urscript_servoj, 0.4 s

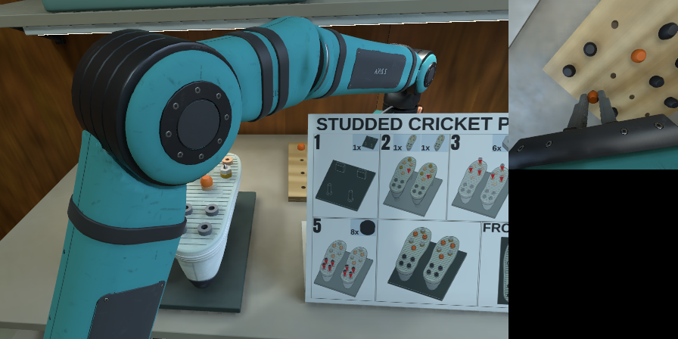R joints 58 23 82 0 75 -11, 493 -696 44, 0 0 -100, 74 68 0, 20. Base. Camera -83 -265 478, 82 -15 -55, -21 -98 -5
servoj([1.0157, 0.4007, 1.4315, 0.0005, 1.3017, -0.1893])
rq_move(209)
set_base([0.000, 0.000, 0.0000])

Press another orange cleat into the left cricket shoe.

servoj([0.9962, 0.3279, 1.5122, 0.0106, 1.2885, -0.1637])
rq_move(234)
